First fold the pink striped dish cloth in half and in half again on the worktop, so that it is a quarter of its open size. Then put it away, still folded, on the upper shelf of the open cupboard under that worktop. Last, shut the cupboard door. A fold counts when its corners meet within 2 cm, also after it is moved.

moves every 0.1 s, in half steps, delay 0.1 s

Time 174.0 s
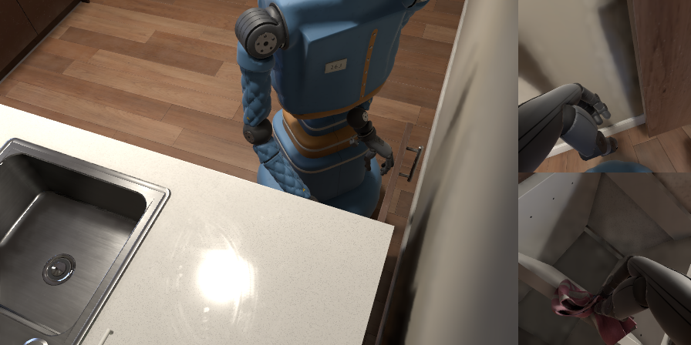C555 R496815373467556424478417448000t516535625i524551625m506550626r487547621e477761468 L579830473489597478404495526032t517478624i526429625m506429625r485428621e584756560

R487498472
R488498471504500499500
R488498471504500499500
R488498474503500498500
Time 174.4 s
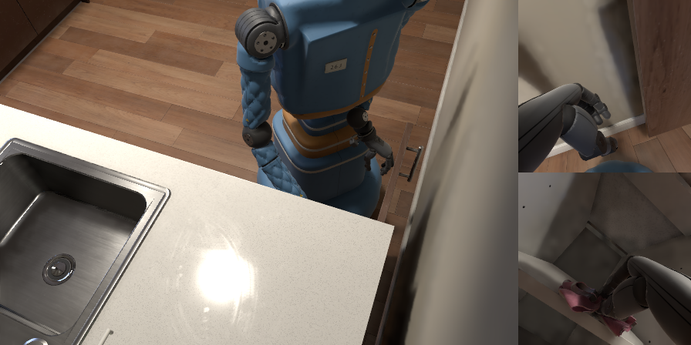C555 R493815366468559426477419446000t516535625i524551625m506550626r487547621e477760464 L579831473489597478404495526032t517478624i526429625m506429625r485428621e584756560

R486498475503500498500
R489496476
R491498482503500500500
R496498488
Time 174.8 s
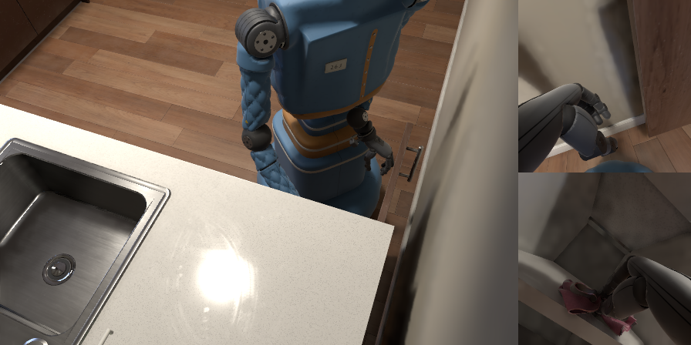C555 R491815360469561427476421444000t516535625i524551625m506550626r487547621e477758460 L579831473489597478404495526032t517478624i526429625m506429625r485428621e584756560

R499496496502500499500
R500498500
hold
hold
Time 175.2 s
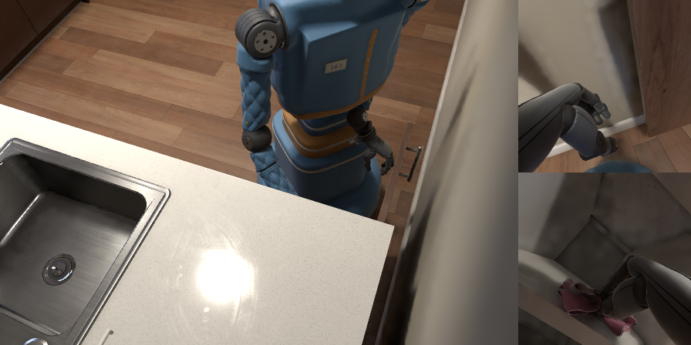C555 R490815359469562428476421443000t516535625i524551625m506550626r487547621e477758459 L579830473489597478404495526032t517478624i526429625m506429625r485428621e584756560

R500498500
R498498497502500499500
R496498491503500498500
R492498486506500498500
R491498482506500498500
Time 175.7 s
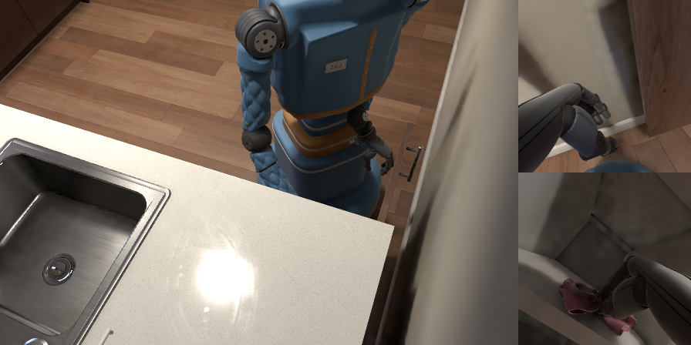C555 R490815358469563429475422442000t516535625i524551625m506550626r487547621e476758459 L579830473489597478404495526032t517478624i526429625m506429625r485428621e584756560

R489498478
R489498478503500498500
R489498478504500499500
R489498478504500499500
